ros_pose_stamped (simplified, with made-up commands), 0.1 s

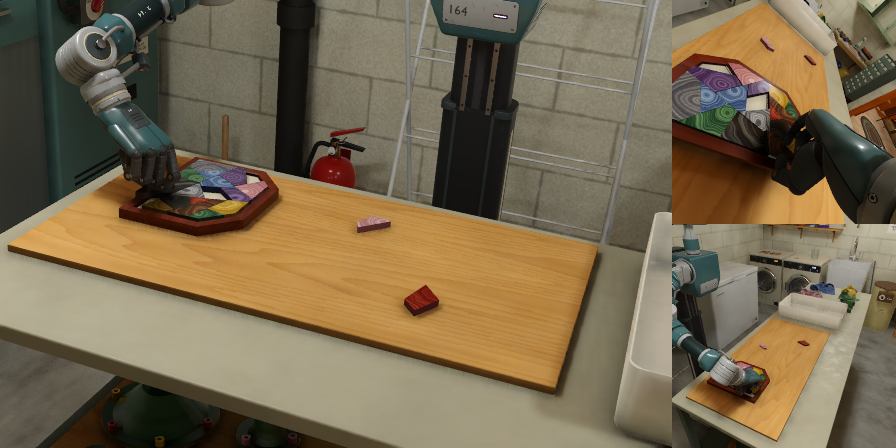R 603 -352 46, 0 0 -100, 15 99 0, 7, tips 18 30 107, 18 61 108, 6 45 63, -10 43 56, -22 42 51. Base. Camera 1771 382 656, -85 -31 -43, -37 93 7
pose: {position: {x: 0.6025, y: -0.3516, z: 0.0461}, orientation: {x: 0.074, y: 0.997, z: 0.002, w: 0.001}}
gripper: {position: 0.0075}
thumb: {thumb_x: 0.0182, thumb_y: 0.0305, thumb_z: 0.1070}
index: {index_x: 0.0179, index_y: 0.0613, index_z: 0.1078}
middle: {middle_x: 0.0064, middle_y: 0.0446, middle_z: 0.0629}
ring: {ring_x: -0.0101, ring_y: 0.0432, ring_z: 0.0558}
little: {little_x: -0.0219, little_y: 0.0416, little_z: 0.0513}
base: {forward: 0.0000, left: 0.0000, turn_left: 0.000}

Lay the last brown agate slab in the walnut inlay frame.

pose: {position: {x: 0.6036, y: -0.3510, z: 0.0444}, orientation: {x: 0.073, y: 0.997, z: 0.001, w: 0.002}}
gripper: {position: 0.0000}
thumb: {thumb_x: 0.0184, thumb_y: 0.0366, thumb_z: 0.1040}
index: {index_x: 0.0188, index_y: 0.0547, index_z: 0.1045}
middle: {middle_x: 0.0065, middle_y: 0.0446, middle_z: 0.0628}
ring: {ring_x: -0.0103, ring_y: 0.0435, ring_z: 0.0555}
little: {little_x: -0.0213, little_y: 0.0408, little_z: 0.0514}
base: {forward: 0.0001, left: 0.0000, turn_left: 0.000}
